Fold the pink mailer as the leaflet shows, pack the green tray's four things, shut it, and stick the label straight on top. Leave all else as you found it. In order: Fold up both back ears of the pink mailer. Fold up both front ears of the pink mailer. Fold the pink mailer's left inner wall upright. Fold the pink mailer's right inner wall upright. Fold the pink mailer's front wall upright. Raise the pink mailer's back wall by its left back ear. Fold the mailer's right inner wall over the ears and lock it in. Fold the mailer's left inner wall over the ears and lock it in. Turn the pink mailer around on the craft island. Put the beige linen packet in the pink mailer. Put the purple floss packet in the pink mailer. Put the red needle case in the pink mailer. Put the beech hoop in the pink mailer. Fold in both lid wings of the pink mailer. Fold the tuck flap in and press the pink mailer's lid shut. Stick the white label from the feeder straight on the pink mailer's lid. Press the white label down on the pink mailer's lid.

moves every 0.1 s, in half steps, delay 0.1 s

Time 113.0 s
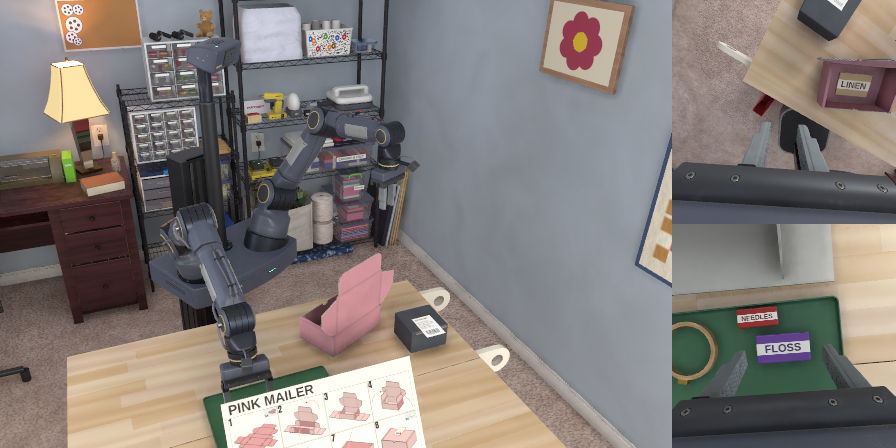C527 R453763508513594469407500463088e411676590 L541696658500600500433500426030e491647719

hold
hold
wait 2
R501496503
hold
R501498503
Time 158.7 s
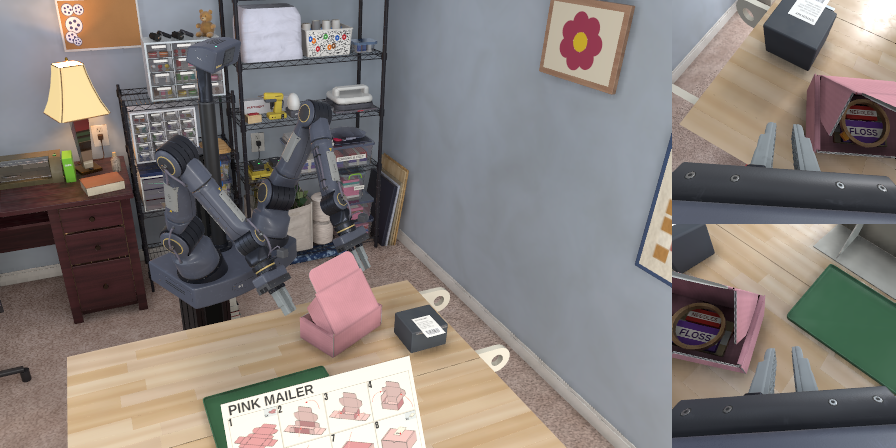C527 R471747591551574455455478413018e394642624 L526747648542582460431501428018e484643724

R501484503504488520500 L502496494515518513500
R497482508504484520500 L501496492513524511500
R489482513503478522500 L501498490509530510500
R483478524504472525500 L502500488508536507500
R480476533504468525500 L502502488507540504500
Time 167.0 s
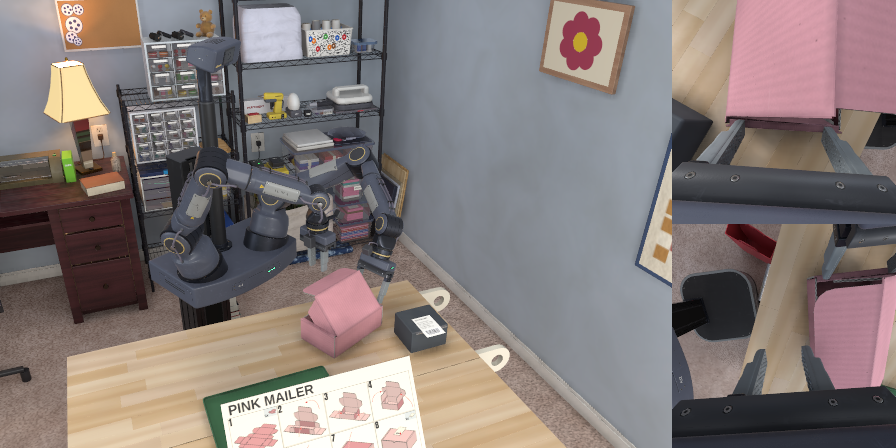C527 R490737635501600499573498431040e417650623 L527761631471591469427501569090e525684721

R571492433492500491500
R547498455
R516498482497500497500
hold
hold
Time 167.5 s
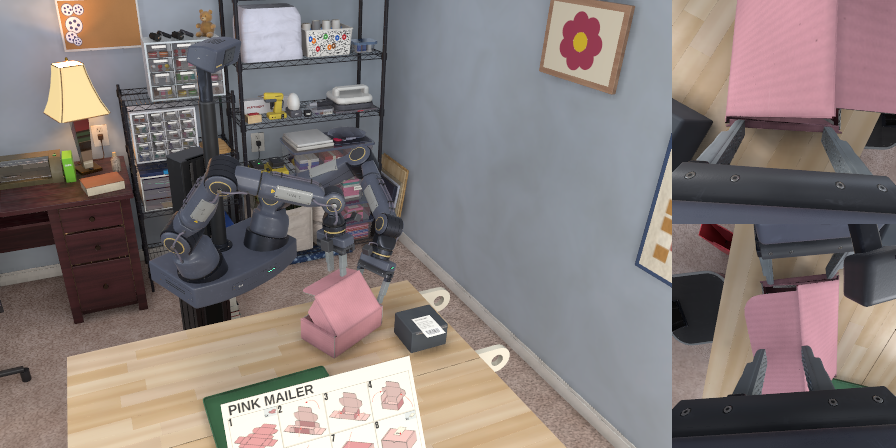C527 R503734622506600494572491431040e424655621 L527761631471591469427501569090e524683721

hold
hold
R499500502
hold
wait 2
R504510493499498497500
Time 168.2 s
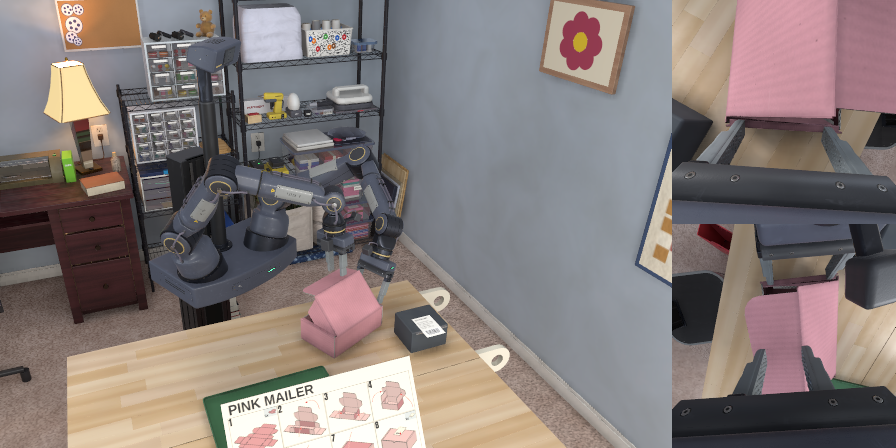C527 R504734623506600493572491431040e424655621 L527761631471591469427501569090e524684721

R511522485497496497500
R511532485494496494500
R510536489489498488500
R504534493488500485500
R502530494489500488500
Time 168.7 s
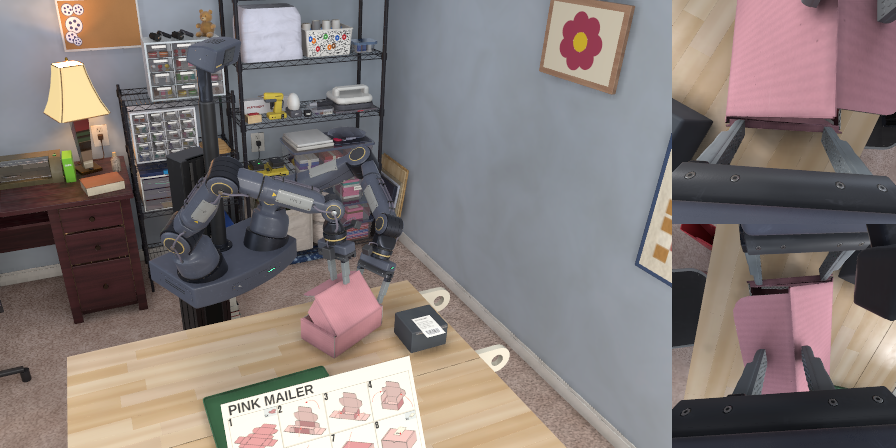C527 R506741620512598488573483434040e425656621 L527761631471591469427501569090e524683721

R502528494492500491500
R502528494492500491500
R501532498491500489500
R496534501488500485500
R495536503486500485500
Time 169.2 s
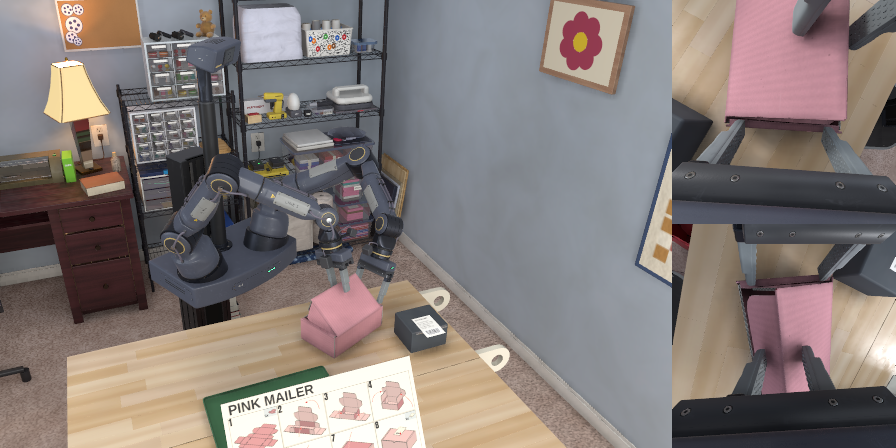C527 R506748620521596480571471436041e425655623 L527761631471591469427501569090e524684721

R493538502486500485500
R493538502487500487500
R493532502492500493500
R496516499504502506500
R499498497516502520500
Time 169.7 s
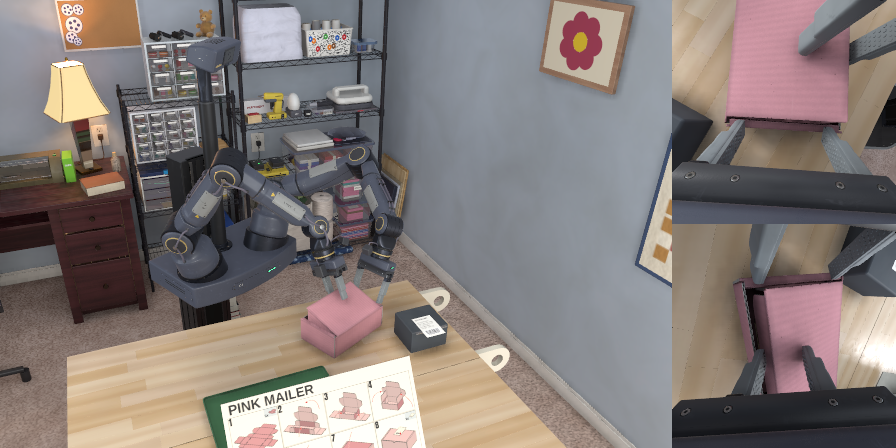C527 R505757621531591471567458439042e427653629 L527761631471591469427501569090e525684721

R499490496525500527500
R498494499526500530500
R498498499526500530500
R498500499528500530500
R498502499528500530500
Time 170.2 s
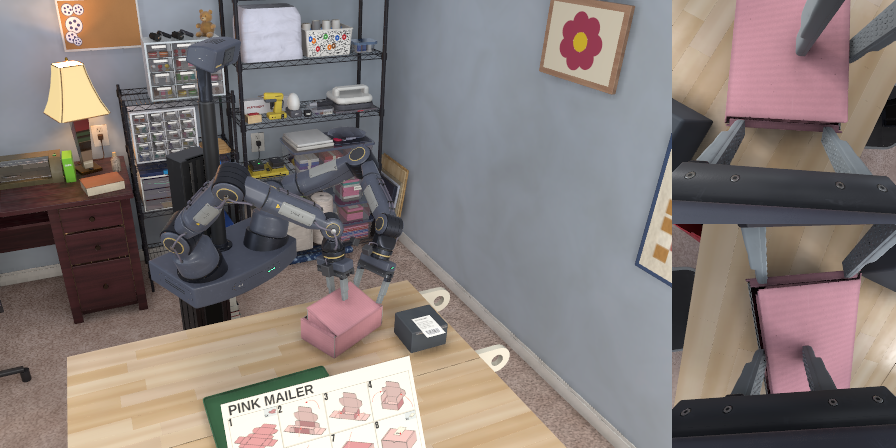C527 R505755621508599491573488433043e430660620 L527761631471591469427501569089e525684721

R497504501526500528500
R496512501
R495522503503500503500
R495528503494500494500
R497528501491500490500
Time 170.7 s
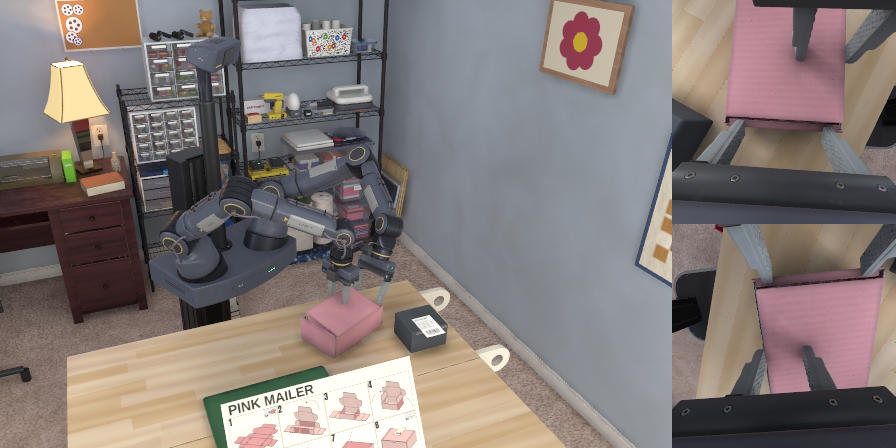C527 R504757622495600503574506433043e435668615 L527761631471591469427501569089e525684721

R498520499494500492500
R498512499
hold
hold
hold
R499470497500500500461 L499500508504500499460
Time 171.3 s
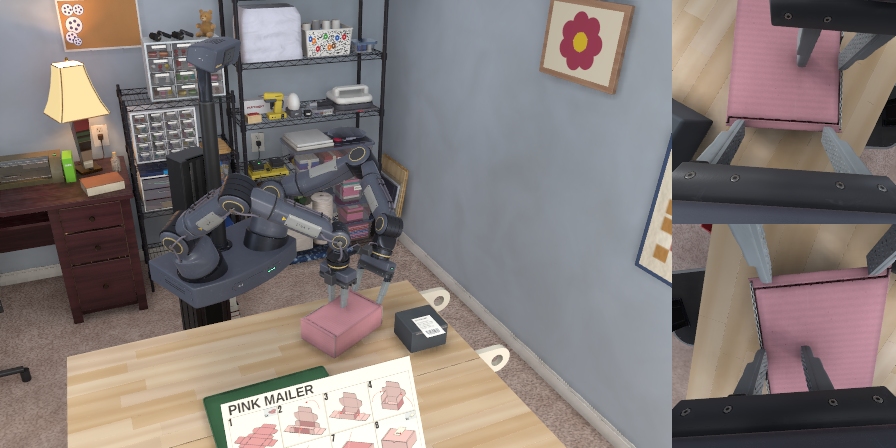C527 R504761622500600500574500432039e434667616 L527761631471591469428501569089e525684721

R494440494502500501500 L502476513504500499460
R468426481504500499500 L505444516503500499460
R438436464507498498500 L507420517
R417452447509498499500 L509414516501500498460
R411468438511500499500 L510418514502500501466
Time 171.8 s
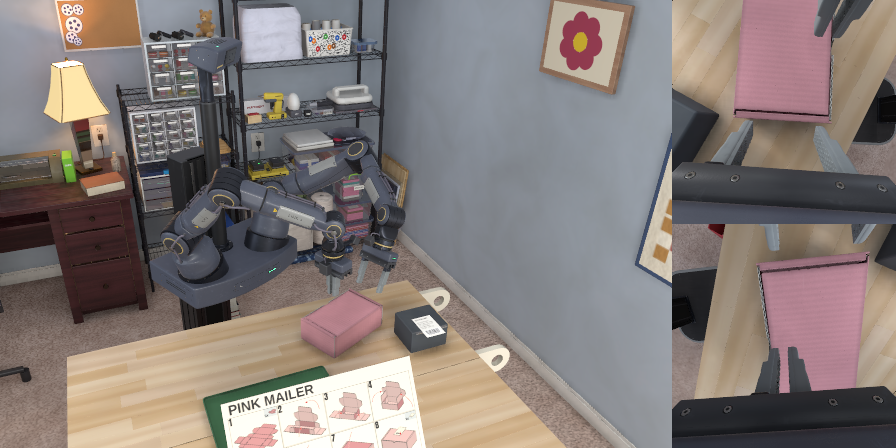C527 R499749618501600502574501433002e425660614 L528752634472591470427500569063e522678724

R410478436511500499500 L506428508
R411480438509500499500 L503442505500500500500e492488504
R407478437508498501500 L499464502
R410478440508498501500
R411478438509500499500
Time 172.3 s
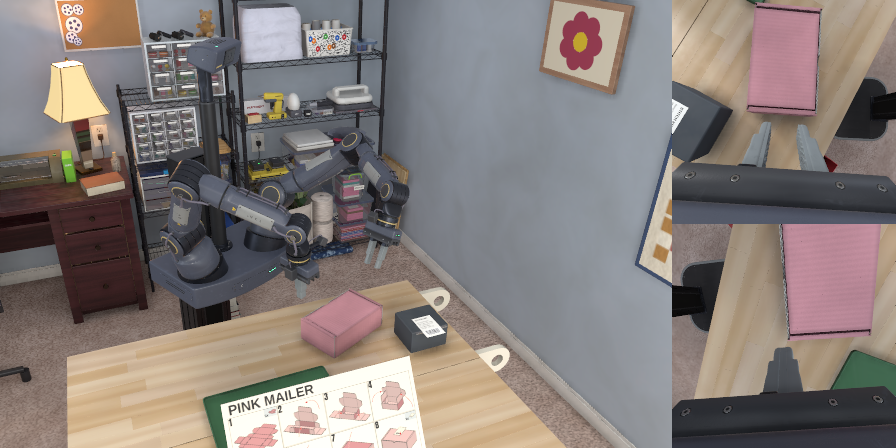C527 R475742602502599510575505434000e402653608 L530735636472591470427500569029e519673726

R411478438509500499500 L497500501
R410478436508500501500
R411478438508498501500
R410478436509498499500
R411478438509500499500
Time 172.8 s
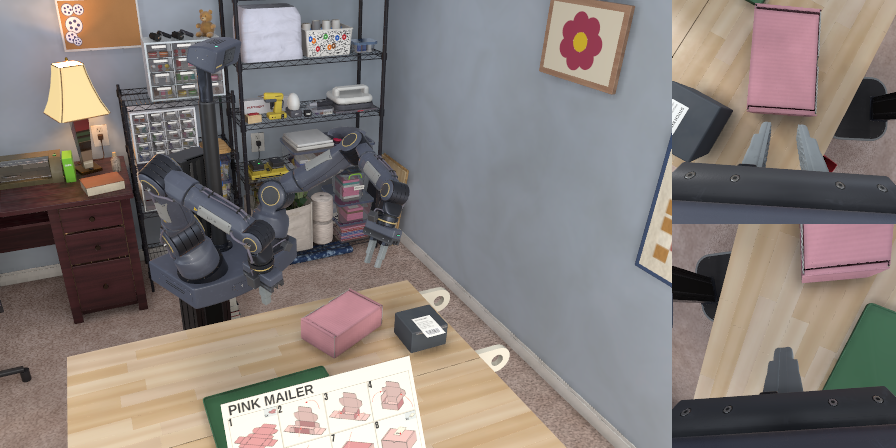C527 R452736586503598518575510435000e384650608 L530735636472591471427500569029e519673726

R421480446506500500500
R436484457506500500500
R461490476
hold
hold
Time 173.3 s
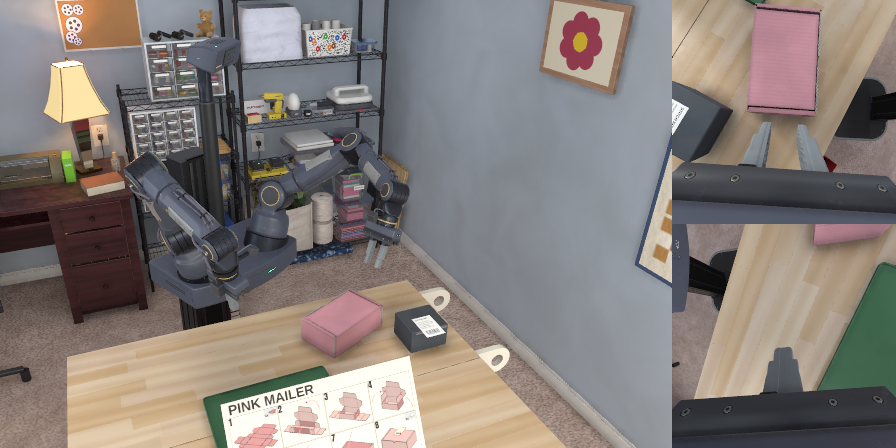C527 R434732573504597524575513435000e376649609 L530735636472591471427500569029e519673726

hold
hold
hold
L499500502
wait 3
B498502500
B493507497
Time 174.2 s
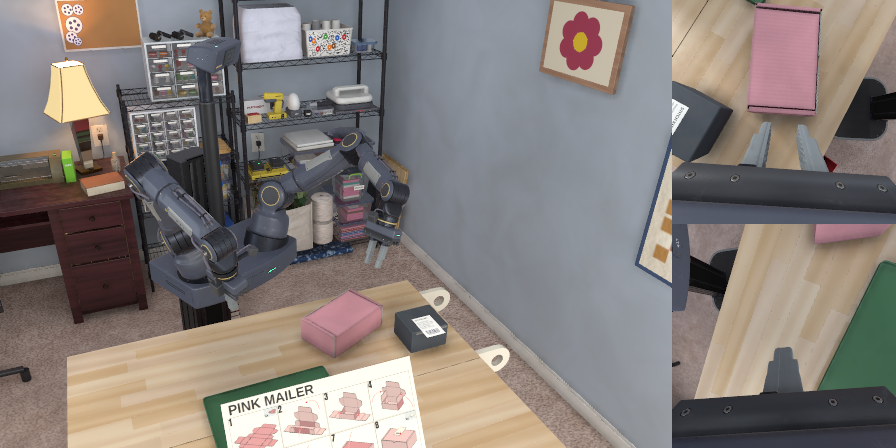C527 R434732574504597524575513435000e376649609 L530735636472591471427500569029e519673726

B485514493
R498496506 B477522489
B470529485
B464536482
L501500504 B459541480
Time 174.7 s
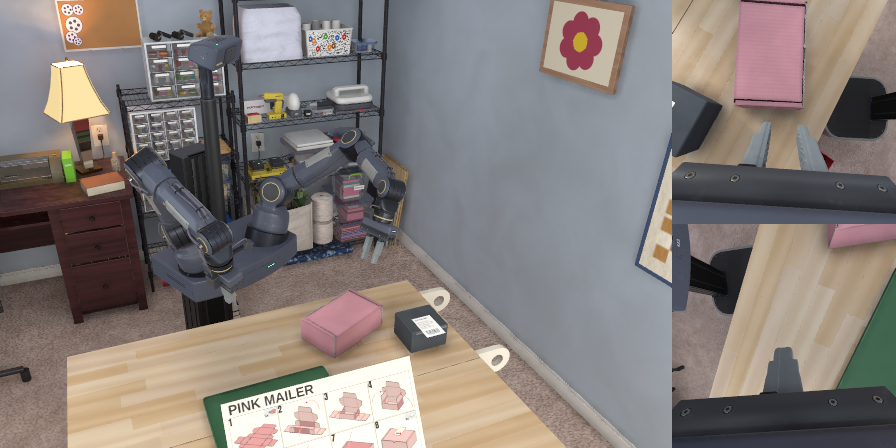C527 R429732585504597524573513433000e372649623 L527735644471591472429500571029e519672735

B455545478
B451549476
B451549476
B451549476
B451549475
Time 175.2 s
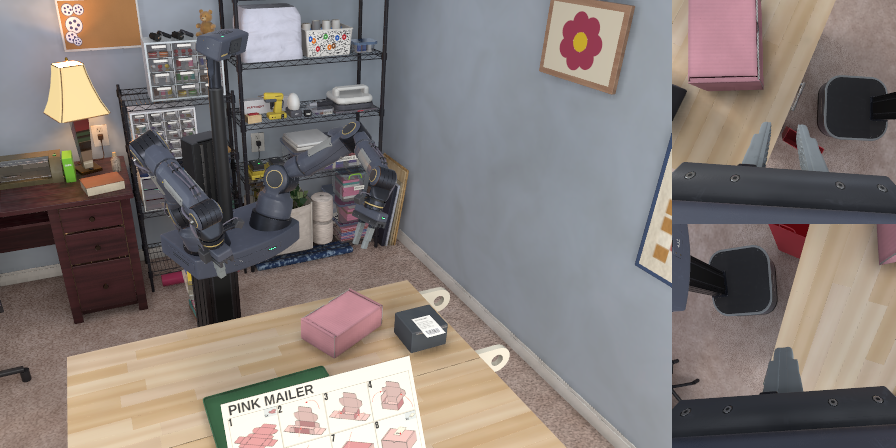C527 R418731617506597524568513428000e365649658 L521735668469591474435500576029e520673759

B455545477
B458542479
B463537482
B470530486
B476523488
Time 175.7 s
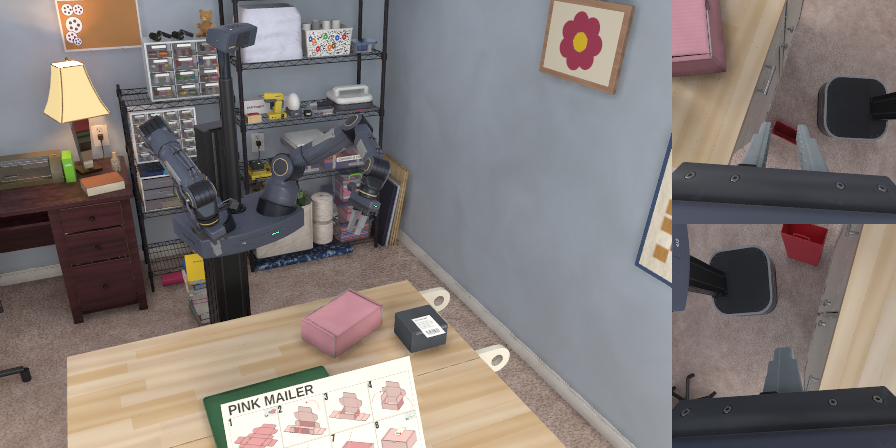C527 R410731648508597523562513422000e360649694 L517735691467591476442500581029e522673781

B483516492
B491508496
B498505498
B501507496
B501513493
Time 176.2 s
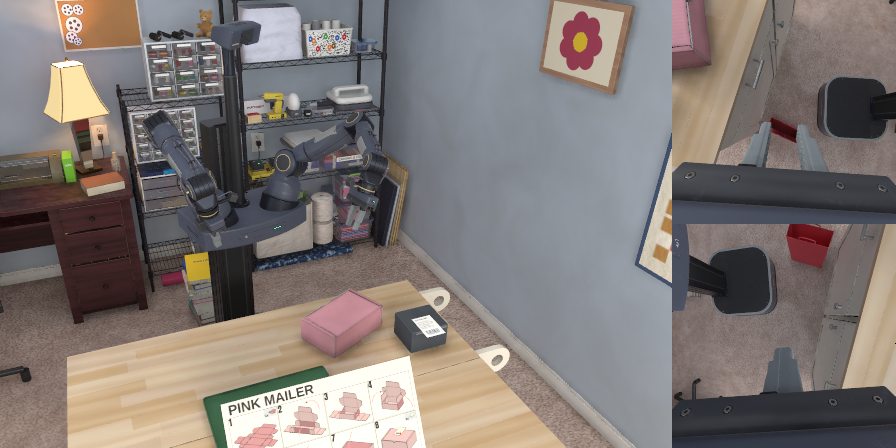C527 R408731658509597523560513421000e359649705 L516735699466591477444500583029e524673789

B500520489
B500528486
B500534482
B501540479
B502545476
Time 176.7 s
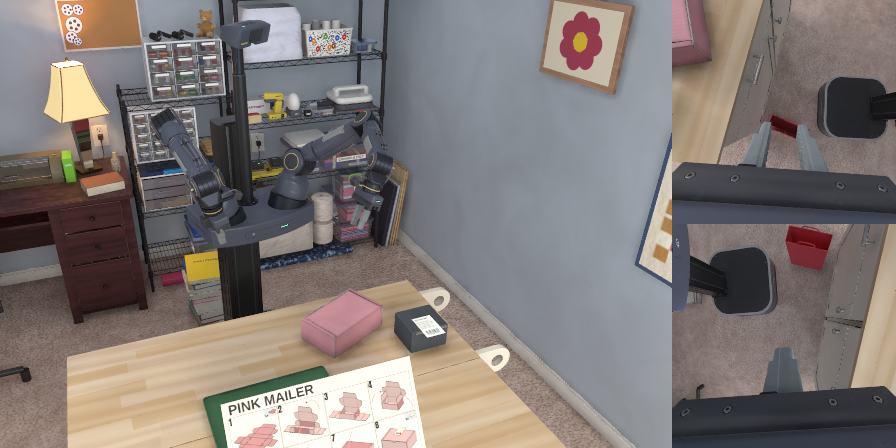C527 R412732665510597523556513418000e365649714 L521735700466591479447500585029e533673791

B502552472
B501555470
B501560468
B502563467
B503569463
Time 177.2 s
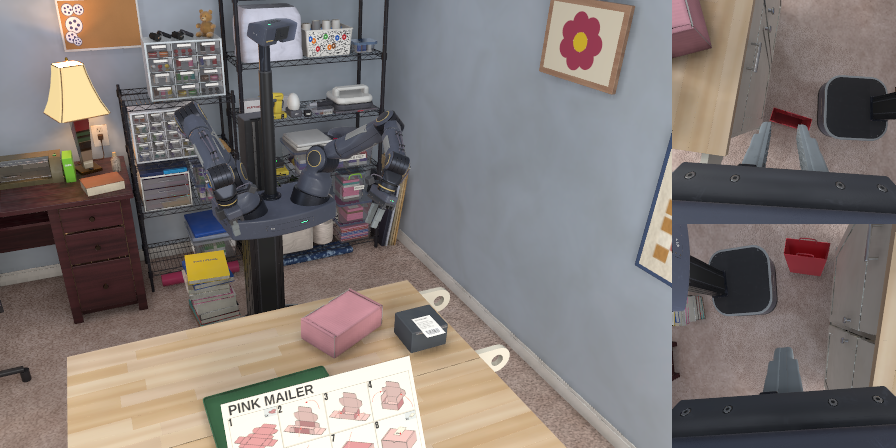C527 R422731680512597521548513413000e380649733 L534735704463591482456500590029e555673793

B503572462
B503574461
B503575460
B503575460
B502577459
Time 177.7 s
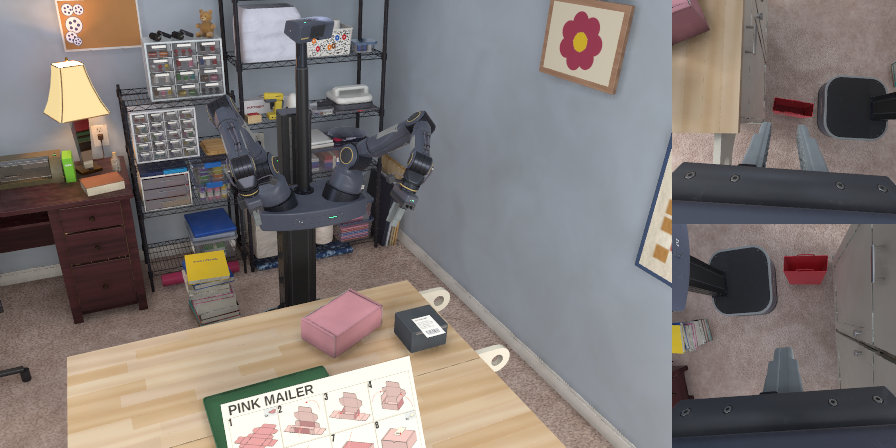C527 R438731698515597520535513407000e404649757 L553735707461591487469500595029e586673791

B502575460
B503575459
B503573461
B503574461
B502569464
